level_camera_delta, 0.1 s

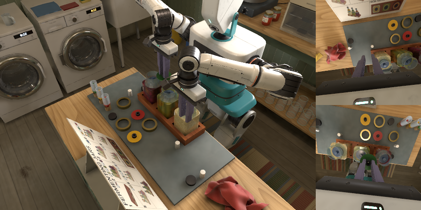R 3 689 856, 0 100 1, -60 -1 80, 21. L 79 696 608, 0 100 0, -59 0 80, 24. Base. Camera 1824, -2 72 69, 100 3 0

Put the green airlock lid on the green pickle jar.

R518513469499500500479 L500500500 B500500500
